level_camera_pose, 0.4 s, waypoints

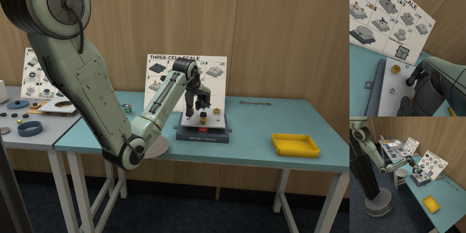R 89 453 969, 2 100 4, 53 -5 84, 22, tips 22 27 129, 23 85 131, 8 52 89, -14 48 80. Base. Camera 1405, 0 44 90, 100 0 0
R522613492502600504553495584022t500500500i500500500m500500500r500500500 B500500500

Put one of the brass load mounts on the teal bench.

R534612484502600504554496584022
